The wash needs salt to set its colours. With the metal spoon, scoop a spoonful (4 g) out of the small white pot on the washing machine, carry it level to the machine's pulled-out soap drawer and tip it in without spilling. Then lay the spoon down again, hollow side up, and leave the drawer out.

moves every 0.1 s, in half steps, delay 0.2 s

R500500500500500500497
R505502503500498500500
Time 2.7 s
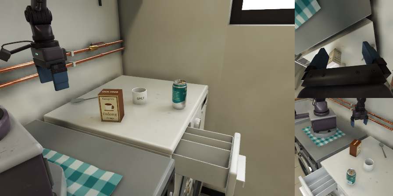C523 R425550396500600500427500568094e457448352

R513504509500494500500
R528508516500486500500
R541514525500480500500
R557518534500474500500
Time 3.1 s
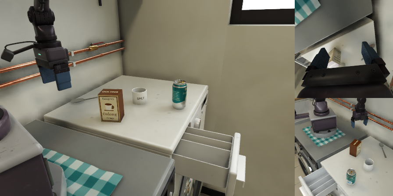C523 R427550397500600500425500566091e458449352

R567520540500468500500
R573522542500466500500
R572522544500464500500e550548507
R574522545500464500500
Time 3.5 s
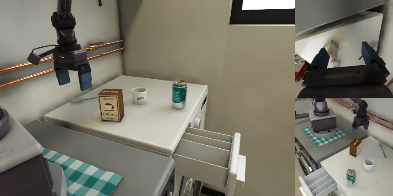C523 R440554404500600500413500549091e465455354

R574522545500466500500
R573522542503466499500
R573522542503464499500
R575524543500464500500
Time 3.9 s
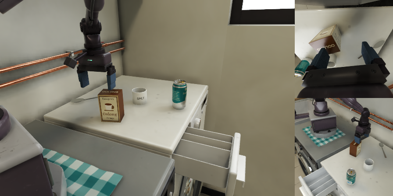C523 R455559414500600499403500525091e475465356

R574526545500464500500e528560511
R573532542502464501500e525566512
R569538541500464504500e522568515
R564536538500468504500e514566518
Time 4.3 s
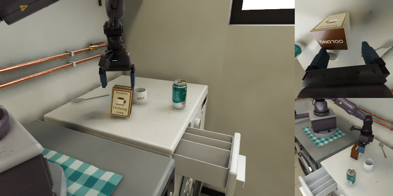C523 R472562423502600500400502499091e480475358

R558520537501472503500
R544514528502478501500
R530508521502484501500
R516504512503490499500
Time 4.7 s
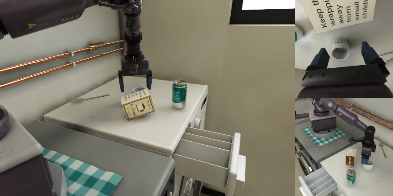C523 R485568431500600499403500477091e483489362

hold
R500500500
hold
hold
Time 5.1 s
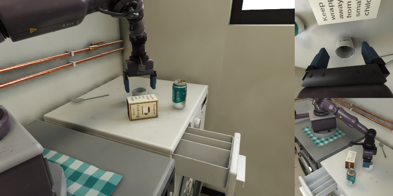C523 R488569433500600500404500471091e483492363

R498504504
R498514508
R497526514
R497538516
R497542516
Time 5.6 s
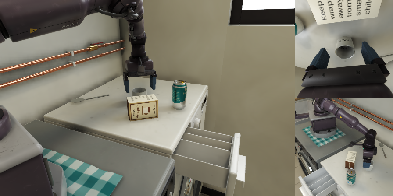C523 R488570434500600500404500471091e482493364

R497542512
R498534508
R497524505
R498514504
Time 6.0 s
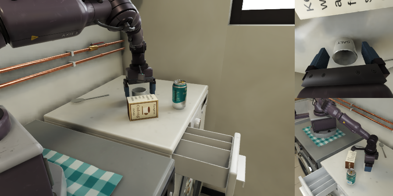C523 R487580437500600500404500471091e479501369

hold
hold
R500496500500500500493
R500486500
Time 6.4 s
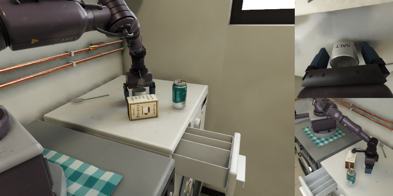C523 R487582437500600500404500471091e479503369

R500472500500498500500
R501452498500490500500
R502436496500480500500e512466484
R503438488501468503500
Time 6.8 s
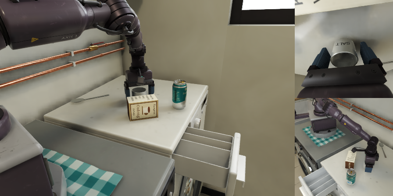C523 R487579437500600500404500471084e479501369

R504450482505460504500
R507464472507452504500
R509476464506448505500
R509484460505448507500
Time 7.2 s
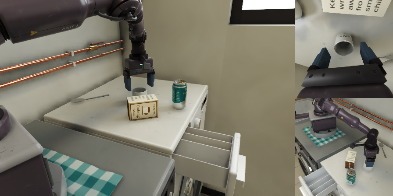C523 R488567435499600502413500451084e483493364

R509488460507448508500
R509490460507448508500
R509492460505448509500e528506456
R509496460505446509500e525512459
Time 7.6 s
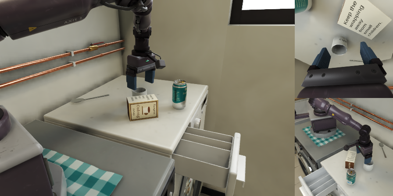C523 R489563427493600505438500422084e489489354

R508502457505446509500e523514462
R508504457502448510500e519514467
R509506460502450510500e516516472
R506520465500458509500e511522481
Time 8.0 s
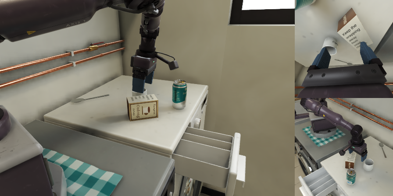C523 R491562418485599505473500404084e494491345

R503534475499468506500e510526489
R504548487501482503500
R503556495
R500556500
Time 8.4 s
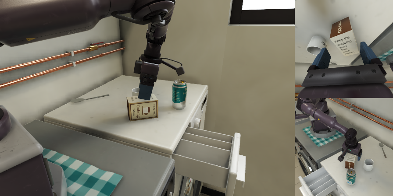C523 R492566411478597499503500400084e497495340

R500548500
R500532500
R500520500
hold
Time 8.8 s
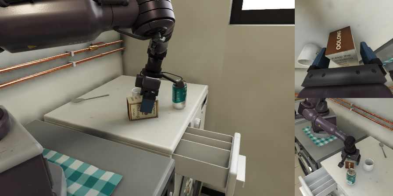C523 R493577410477597499506500400084e497501342

R500502500
hold
hold
R500500500500500500497
R500500500500500500496
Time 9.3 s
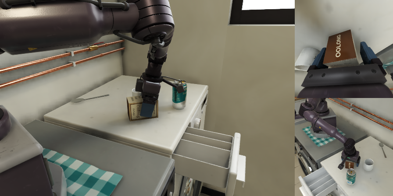C523 R492580410478597499506500400084e497502342

hold
R500500500500500500497
hold
R500500500500500500497
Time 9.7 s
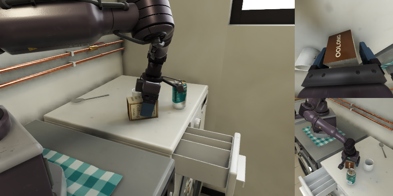C523 R492580410478597499506500400077e497502342

hold
R500500500500500500497
hold
R500500500500500500497
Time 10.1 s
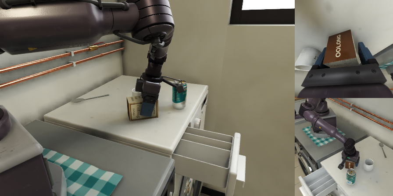C523 R492580410478597499506500400071e497502342

hold
R500500500500500500497
hold
R500500500500500500497
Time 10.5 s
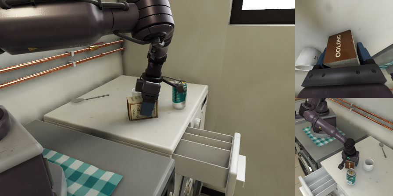C523 R492580410478597499506500400065e497502342

hold
R500500500500500500497
hold
R500500500500500500497
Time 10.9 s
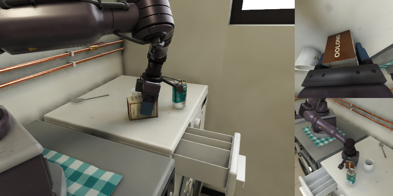C523 R492580410478597499506500400059e497502342

hold
R500500500500500500497
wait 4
R500490500
R500482500498500499500
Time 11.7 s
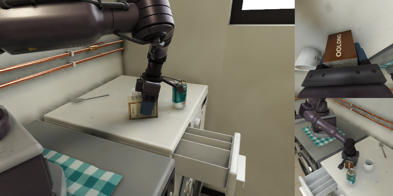C523 R492580410478597499506500400056e497502342

R498472499499500493500
R492466498500500487500e498470495
R487468498500502478500
R483476498499504470500
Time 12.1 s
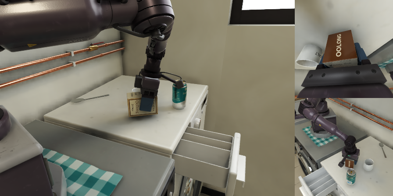C523 R492575410481598498506500400056e497500342

R481480497498504463500
R481482497499504462500
R479484497499504462500
R479486497498504463500
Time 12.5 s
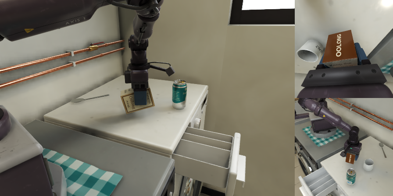C523 R489570410504600498503498400056e495489343

R479490497498504463500
R479492497499504462500e465476541
R479494497499504462500e464484542
R479494497499504462500e462490546
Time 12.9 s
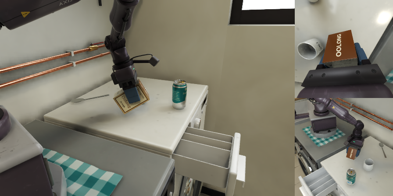C523 R484568409531595496500496400056e488479351

R479496497499504462500
R479496497499504462500
R479498497497504461500
R479498497497504461500
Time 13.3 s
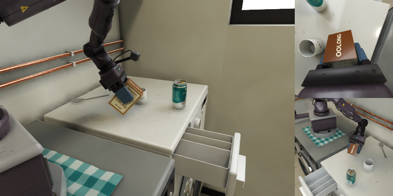C523 R480567408557582494496496400056e479477360

R478498496498504463500
R478500496498506463500
R478502496499504462500
R476504495499504462500e455540542
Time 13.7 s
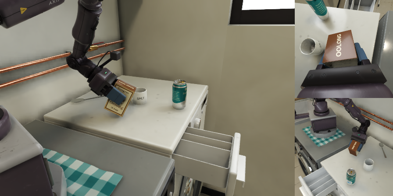C523 R475566408577563491492496400056e470479370

R476504495499504462500e449540540
R476506495498504463500e433534541
R479508497498504468500e429528536
R483512498500502473500e437528529
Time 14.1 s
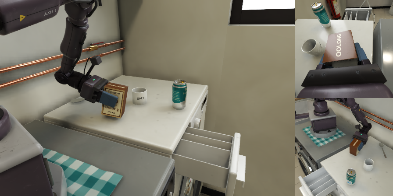C523 R470567407592538488488499401056e459487380

R489516499501502485500e455524518
R494518499499500493500e472516511
R498514499e481510506
R500508500500500500500e485502504
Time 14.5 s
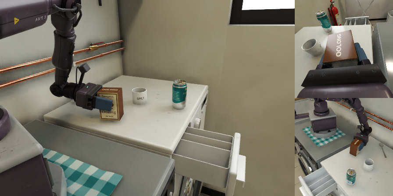C523 R467570406597522487486500401056e445493386

R500504500501500503497
R500502500499500502500
hold
hold
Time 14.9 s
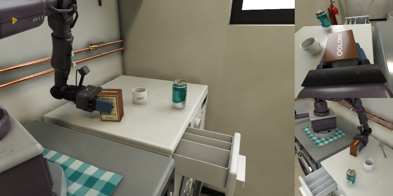C523 R467571406597522487486500401054e443493387

hold
hold
R500502500500500500535
hold
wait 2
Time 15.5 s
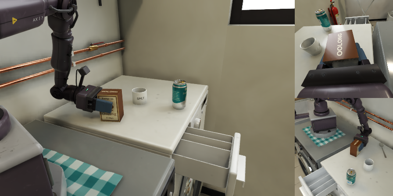C523 R467571406597522487486500401064e443493387

hold
hold
R497498501502504505500
R493496501502508510500
R490494502505512518500
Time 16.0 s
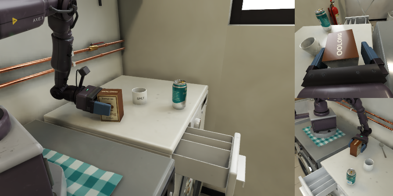C523 R467571406596523486486500401088e443494387

R486494502506516525500
R483490503508518529500
R482488505509520531500
R489478504507518530500
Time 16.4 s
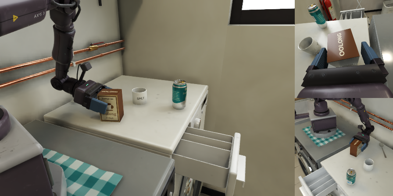C523 R464570407590537478476501403088e446490386

R499464502506514528500
R513442500508508524500
R527422500509502522500e543424445
R536418500507500521500
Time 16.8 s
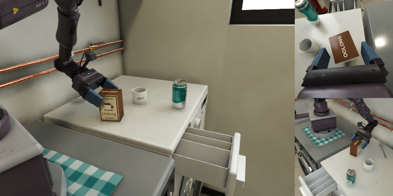C523 R463564407577557471465500406088e452481381

R538426505507500521500
R534454517511506523500
R530482530514510527500
R529506541515514529500
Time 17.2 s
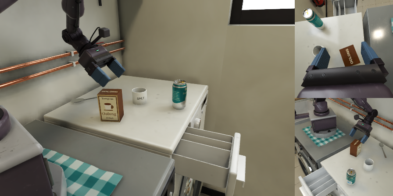C523 R470548408567570475464500407088e460466369

R528520547515518529500
R525526550515518529500
R525526550517518528500
R525526548517516528500e534546503
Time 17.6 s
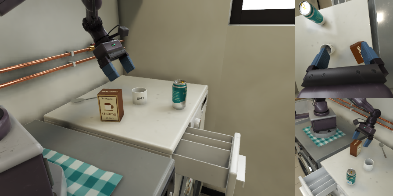C523 R476549417547585476453501412088e466467366

R526528546516516530500
R524532543518512531500
R523536540521508530500
R524538534522506528500
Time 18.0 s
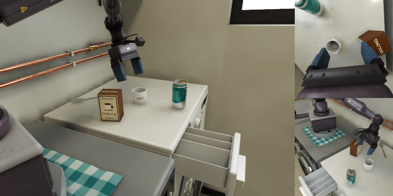C523 R482555427524596483443500418088e473477367

R523542531523506529500
R519546529521504526500
R514550525518504522500
R505554518511502514500
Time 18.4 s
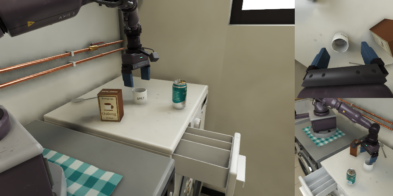C523 R487564434502600498439500421088e480487365

R499556511505502507500
R496554507
R498548504
R497536501
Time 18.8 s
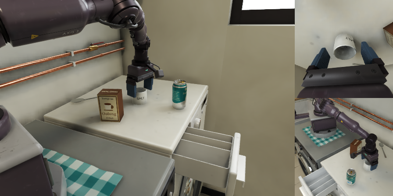C523 R488575438493600505438499422088e482498366

R500522500
R500510500
hold
hold
